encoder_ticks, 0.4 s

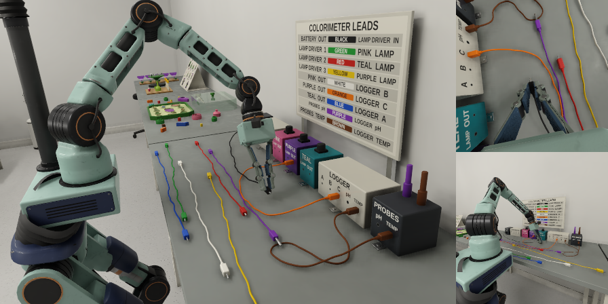R joints -38 44 -47 106 9 40 84, 510 -98 833, 0 -42 -91, -100 1 -1, 13. Torso joints 282. Base. Camera 161 -967 1266, 25 91 -33, 95 -29 -7
1620,2552,1514,3257,2152,2508,3001,13,282,0,0,2048

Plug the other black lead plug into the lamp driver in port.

1505,2485,1493,3308,2098,2503,2997,0,282,0,0,2048
